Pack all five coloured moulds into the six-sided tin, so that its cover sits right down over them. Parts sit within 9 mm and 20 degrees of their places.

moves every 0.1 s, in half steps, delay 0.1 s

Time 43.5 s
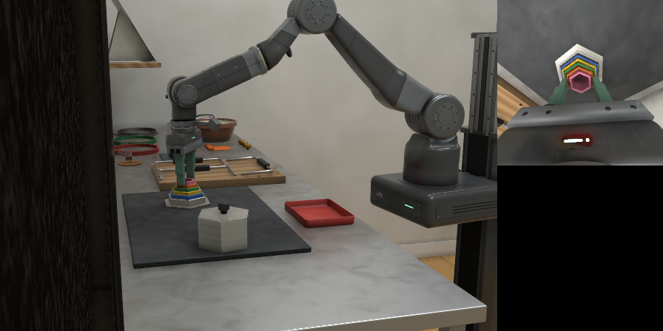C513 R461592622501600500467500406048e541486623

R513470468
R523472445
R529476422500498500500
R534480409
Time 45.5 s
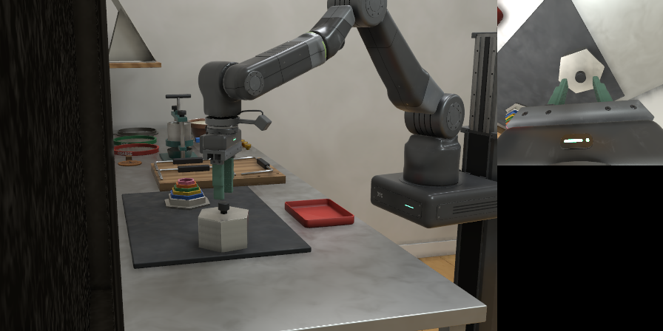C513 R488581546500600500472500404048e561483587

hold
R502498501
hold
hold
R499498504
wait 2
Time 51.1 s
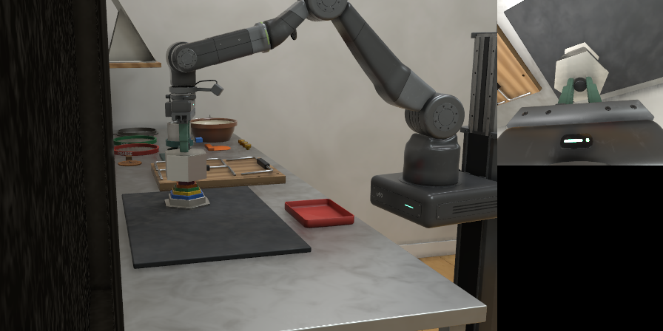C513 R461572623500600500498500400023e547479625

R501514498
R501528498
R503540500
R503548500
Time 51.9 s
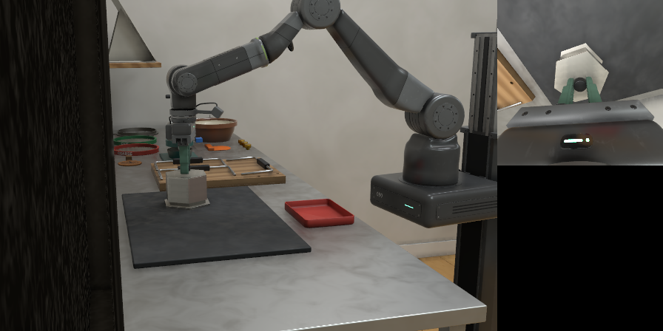C513 R461586622500600500498500400023e543484624

R503508500
hold
hold
R502500501500498500531
hold
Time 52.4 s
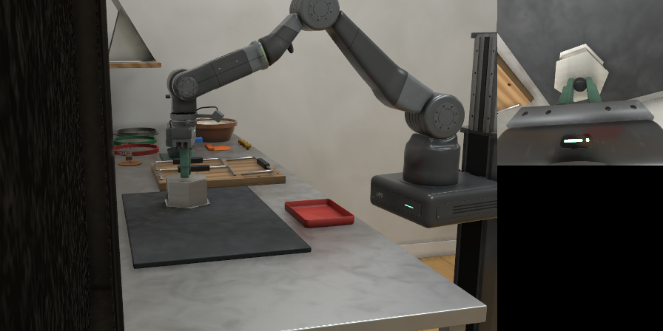C513 R461588622500600500498500400023e542484624

hold
hold
hold
hold
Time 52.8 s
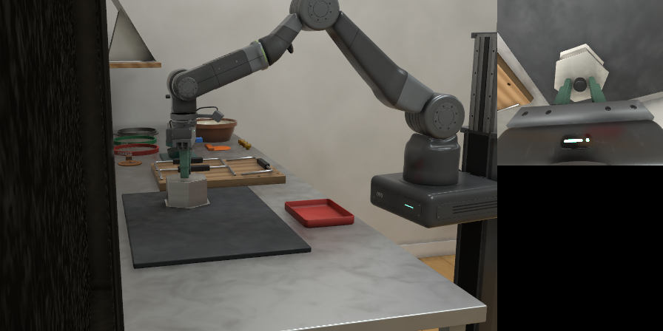C513 R461588622500600500498500400044e542485624

R503496500
R503486500
R501474498500502500500
R501452498
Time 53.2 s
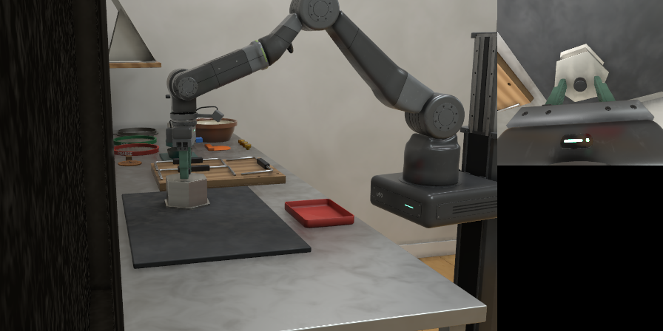C513 R461587622500600500498500400054e542484624

R503434500
R503426500
R503434500
R503452500
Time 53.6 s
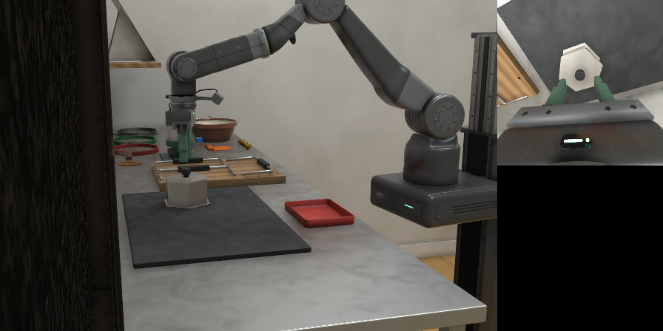C513 R461575622500600500498500400054e546480624

R500470500
R500486500
hold
hold
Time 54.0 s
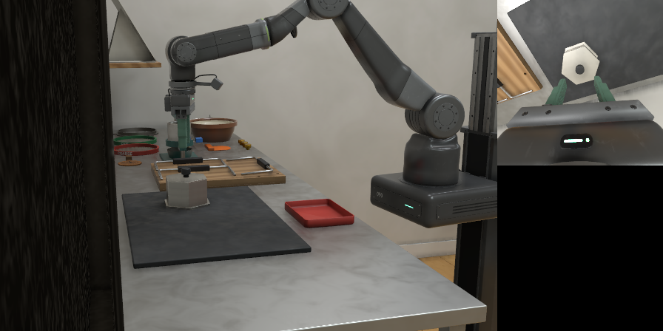C513 R461568622500600500498500400054e548478625

R503498500
hold
hold
hold
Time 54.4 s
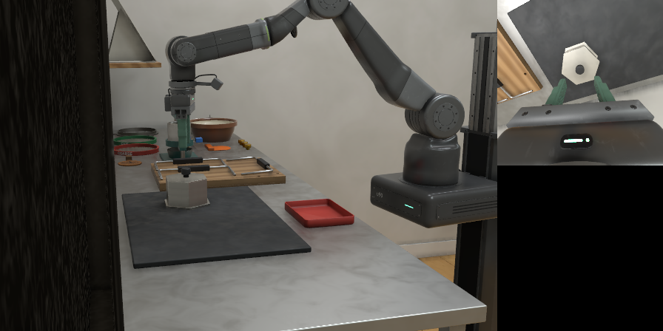C513 R461568622500600500498500400054e548478625

hold
hold
hold
hold
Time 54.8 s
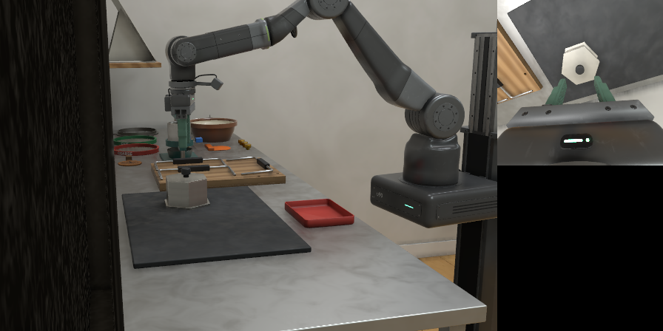C513 R461568622500600500498500400054e548478625

done
